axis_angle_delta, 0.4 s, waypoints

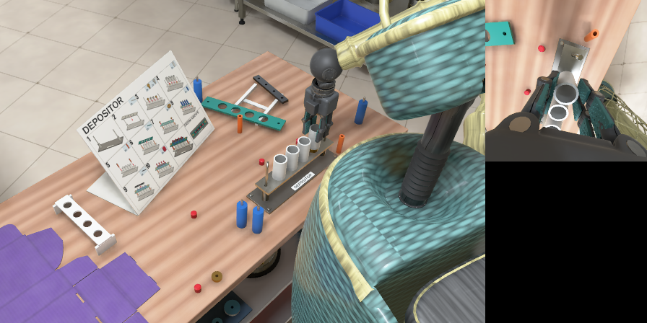R 585 -220 147, 1 -1 -100, -95 -32 -1, 35. Base. Camera -257 457 1106, 62 -32 -72, -45 -90 2

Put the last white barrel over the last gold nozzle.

position: 0.0 -0.1 -1.6; rotation: 0.91 -0.35 -0.22 0.2; gripper: 0.0
base: 0.0 0.0 0.0
